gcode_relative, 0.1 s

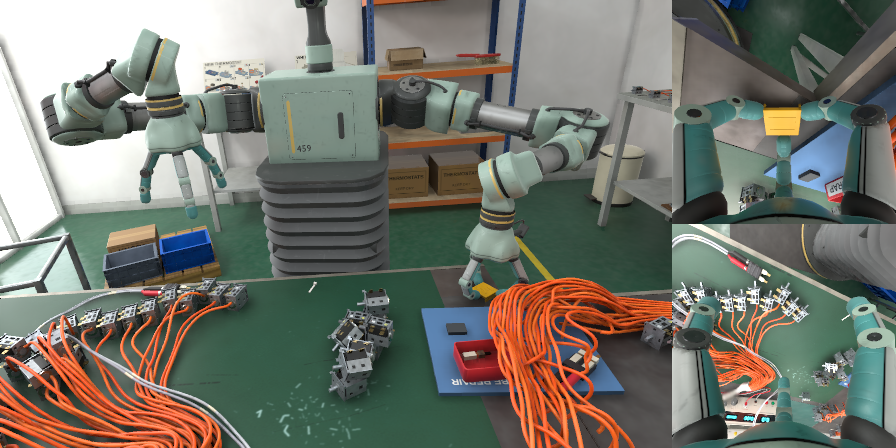R 400 -211 233, 0 0 -100, 0 100 0, 142, tips 0 -82 147, 71 41 147, -71 41 147. L 379 346 2, 6 -6 -100, 35 94 -4, 42, tips 0 28 134, 27 -16 133, -24 -14 133. Base. Camera 1094 165 510, -89 -13 -44, -11 99 -7

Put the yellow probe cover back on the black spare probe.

T2 G91 G1 X0.3 Y0.0 Z-0.7 A0.0 B0.0 C0.0 S34.7
T2 M100 (thumb) 0.0 -3.5 -1.9
T2 M100 (index) -3.0 2.6 -2.0
T2 M100 (middle) 3.9 1.9 -2.4
